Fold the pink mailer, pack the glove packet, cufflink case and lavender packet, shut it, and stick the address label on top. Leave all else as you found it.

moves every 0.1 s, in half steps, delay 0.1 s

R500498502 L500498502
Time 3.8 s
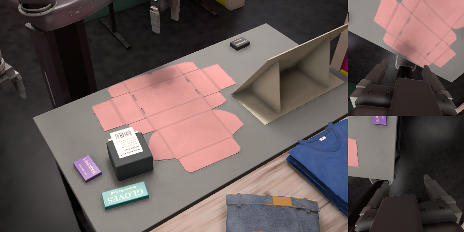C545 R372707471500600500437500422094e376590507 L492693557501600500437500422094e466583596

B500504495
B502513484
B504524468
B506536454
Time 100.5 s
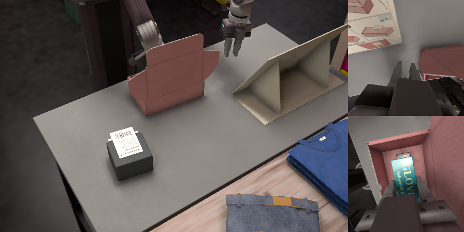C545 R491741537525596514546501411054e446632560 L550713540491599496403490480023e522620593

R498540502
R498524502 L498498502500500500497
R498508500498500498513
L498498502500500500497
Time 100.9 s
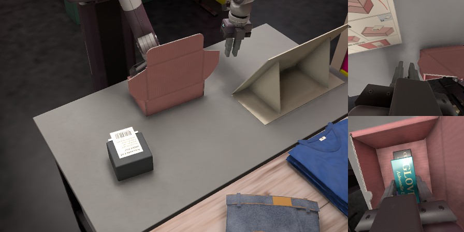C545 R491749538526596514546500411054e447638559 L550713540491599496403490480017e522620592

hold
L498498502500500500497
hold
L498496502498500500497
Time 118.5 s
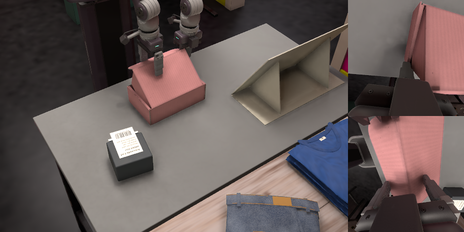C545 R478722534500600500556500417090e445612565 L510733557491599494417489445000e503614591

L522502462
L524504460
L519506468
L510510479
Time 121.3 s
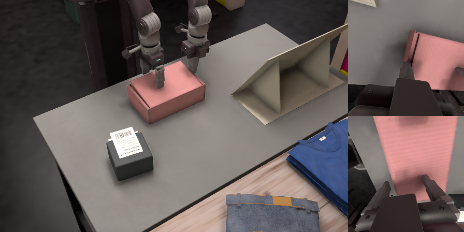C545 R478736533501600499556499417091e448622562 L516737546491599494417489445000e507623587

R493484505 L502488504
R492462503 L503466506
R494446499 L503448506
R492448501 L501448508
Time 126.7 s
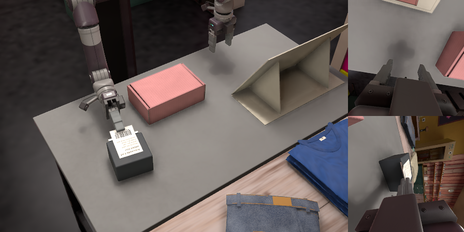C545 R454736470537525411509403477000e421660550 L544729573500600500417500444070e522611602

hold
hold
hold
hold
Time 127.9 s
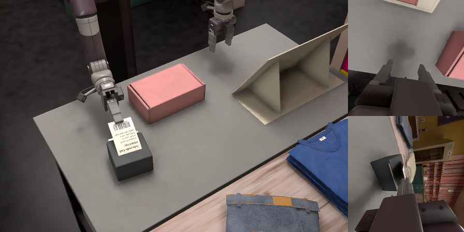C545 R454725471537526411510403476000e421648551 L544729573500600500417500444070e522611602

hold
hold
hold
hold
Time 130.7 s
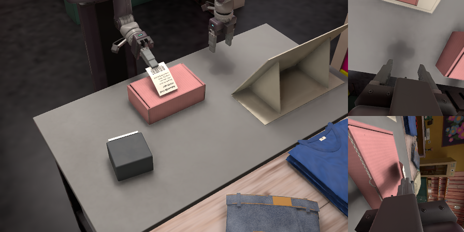C545 R481722533550536421519407470000e444633584 L544729573500600500417500444070e522611602

R496534504513498507500
R493534505513498507500
R493534507513500509500
R495530506513500509500
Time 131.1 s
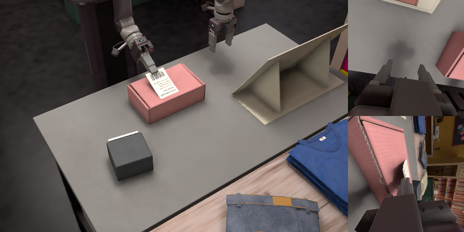C545 R480730534548546426525411461000e444635582 L544729573500600500417500444070e522611602

R498518504
R498506502502500500512
hold
hold
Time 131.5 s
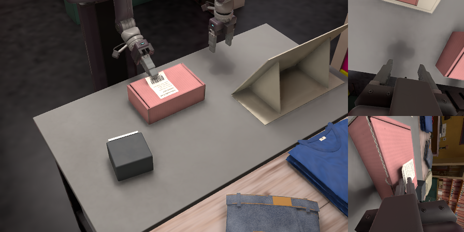C545 R480733534547550427527413458012e445636582 L544729573500600500417500444070e522611602

hold
hold
R498496502
hold
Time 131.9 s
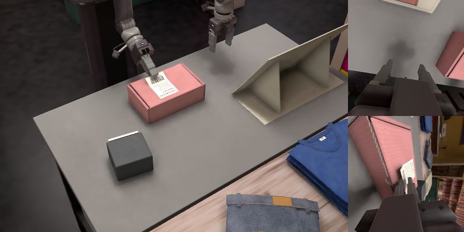C545 R480733534547550427527413458012e445636582 L544729573500600500417500444070e522611602

R498496500
R498494502
R493494509
R486496519
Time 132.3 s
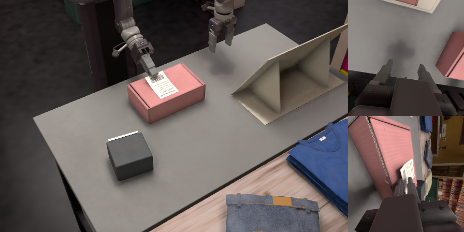C545 R480732535547550427527413458012e445635582 L544729573500600500417500444070e522611602

R479498528
R476498536
R472498542500500500500
R474494542
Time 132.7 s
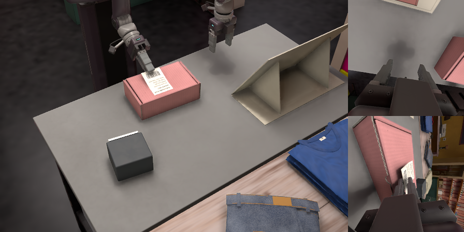C545 R475732541547550427527413458012e444634585 L544729573500600500417500444070e522611602

R481480526502500500500
R493468509502500502500
R502472496506500505500
R509482487513500507500
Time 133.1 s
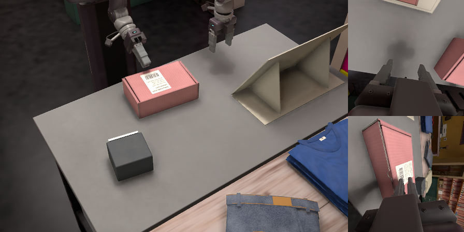C545 R473727545547552429529415456012e443628588 L544729573500600500417500444070e522611601

R517494473521500512500
R524500464527502517503
R528502458530502521500
R526502462530500519495
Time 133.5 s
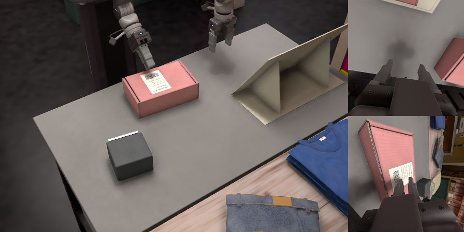C545 R478727538538570440537428441015e442619582 L544729573500600500417500444070e522611601

R514500477519500512500
hold
hold
R498498502
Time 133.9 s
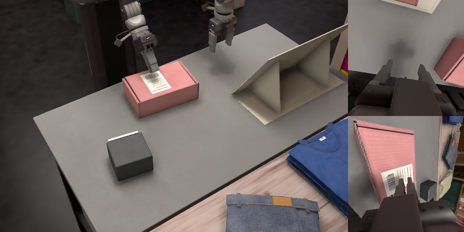C545 R480727535534577446541436435010e442617579 L544729573500600500417500444070e522611602

hold
hold
hold
R498498502
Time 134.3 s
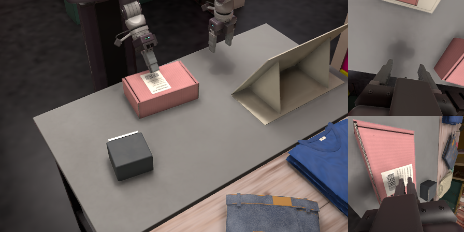C545 R480727535535577446541436435010e442617579 L544729573500600500417500444070e522611602

hold
R496498502
hold
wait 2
R488514517500510500500
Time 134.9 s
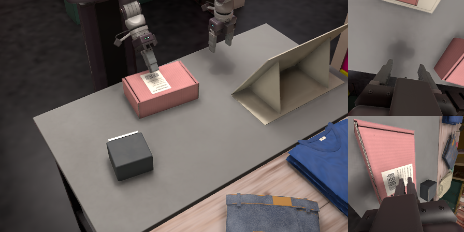C545 R480727535535577446541436435010e442617579 L544729573500600500417500444070e522611602

R477528528500518500490
R480530524500516500500
R489526511500508500500
R495530506
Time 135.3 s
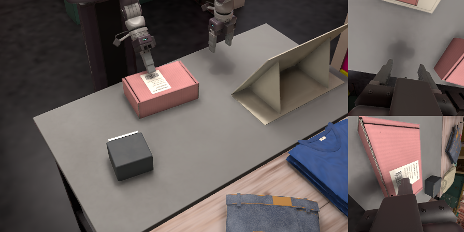C545 R477732539529577443535436432000e446622581 L544729573500600500417500444070e522611602

R498530502
R498516500
R498506502
R498506502502500500500
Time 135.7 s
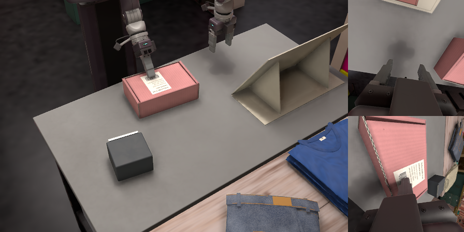C545 R477736539529576442534435432000e447625581 L544729573500600500417500444070e522611601

R498504502
R498486500
R500468496
R503466490
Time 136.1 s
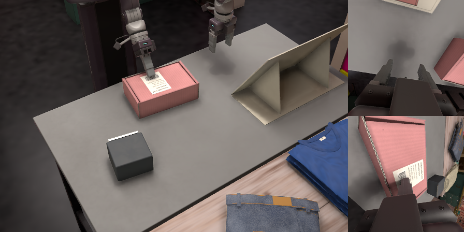C545 R477734539529577443534436431000e446622581 L544729573500600500417500444070e522611601

R506480484
R511492471
R518498462
R513506471
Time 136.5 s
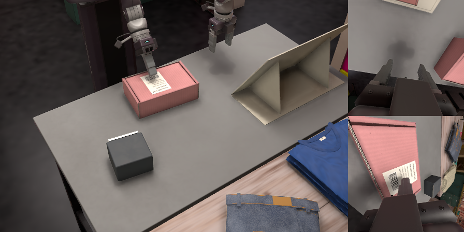C545 R480731533529577443534436431000e446621578 L544729573500600500417500444070e522611602

R506512484
R500522496
R498530502
R498520502e500524502 Le500502496
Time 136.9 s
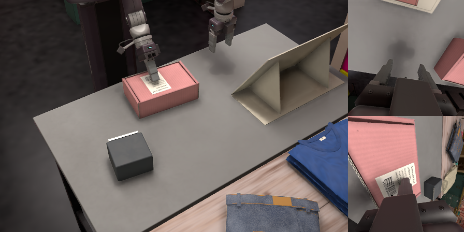C545 R481735531529577443534436431000e447624576 L544729573500600500417500444070e522611602

R498506502
hold
R498504502
R498488500
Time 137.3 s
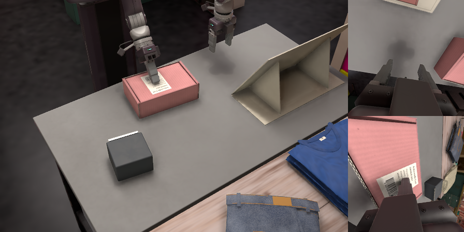C545 R481736531529576442534435432000e446626576 L544729573500600500417500444070e522611601

R500470496
R505468490
R506480484
R511490473
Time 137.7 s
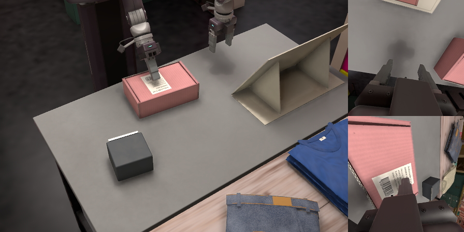C545 R482731528529577443534436431000e445622576 L544729573500600500417500444070e522611601

R516498463
R513506469
R506514484
R500522498
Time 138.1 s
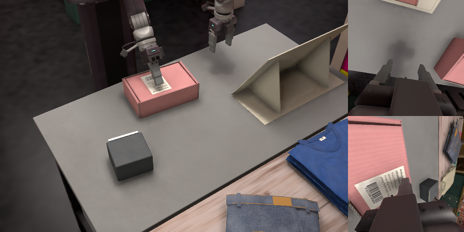C545 R485733522528577443534436431000e446624573 L544729573500600500417500444070e522611601

R500526502
R498518502
hold
hold
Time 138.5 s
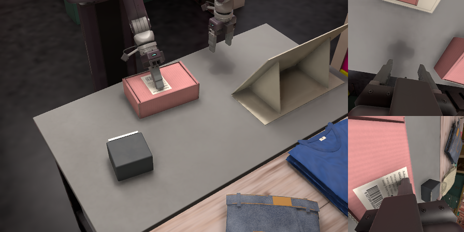C545 R485736522529576442534435432000e447628572 L544729573500600499417500444070e522611601

hold
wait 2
R496482504
R491460505502500500510
R485454511500500500509
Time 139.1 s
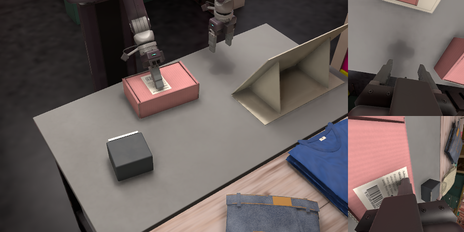C545 R485735522529577443534436431000e447627572 L544729573500600500417500444070e522611601

R474462522500500500529
R452464540
R433462554500500500533
R424458561
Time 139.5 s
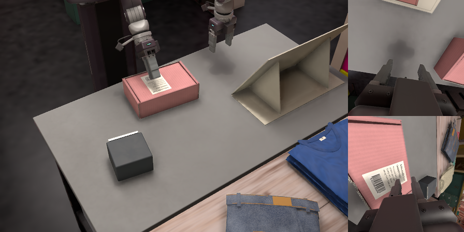C545 R479726527529577443534436431029e442617576 L544729573500600500417499444070e522611601

R422458563500500500521
R422460561
R426464557
R452478536
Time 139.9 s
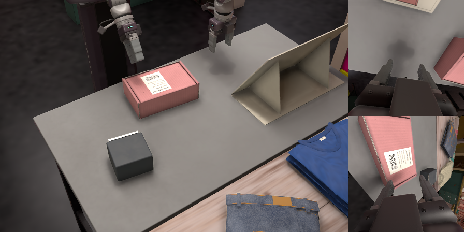C545 R463717540529576443534436432071e433606584 L544729573500600500417499444070e522611601

R481492512
hold
hold
hold
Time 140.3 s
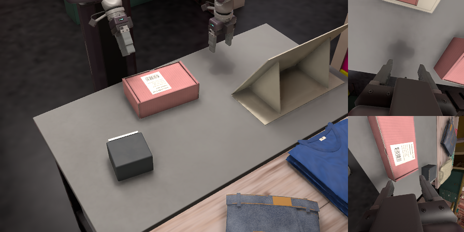C545 R457714544529577443534436431071e429602586 L544729573500600500417500444070e522611601

R498498504
hold
hold
hold
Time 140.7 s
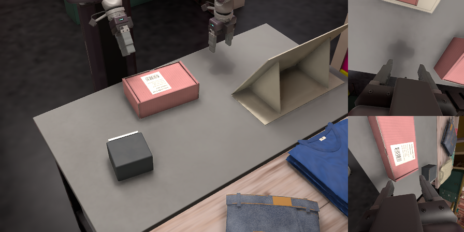C545 R457714545529577443534436431071e429602586 L544729573500600500417500444070e522611601

hold
hold
hold
hold
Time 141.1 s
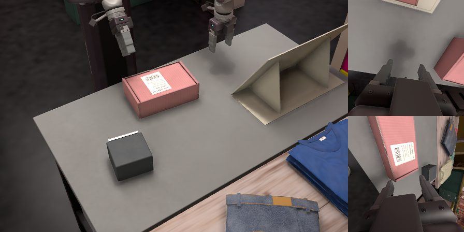C545 R457714545529577443534436431071e429602586 L544729573500600500417500444070e522611601

hold
hold
hold
hold
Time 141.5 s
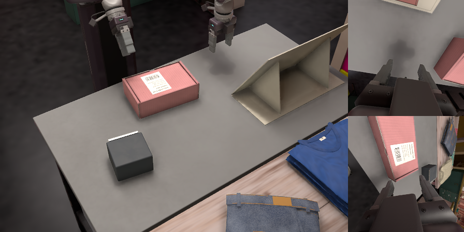C545 R457714545529577443534436431071e429602586 L544729573500600500417500444070e522611601

done
